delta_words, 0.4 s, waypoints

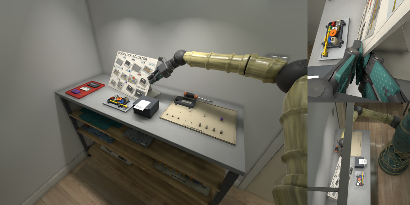R -16 340 784, -75 65 16, 57 49 66, 3. Base. Camera 489, 0 55 83, 100 0 0

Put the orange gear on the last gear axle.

R right 35 near 7 ccw 2 close 3 B500500500
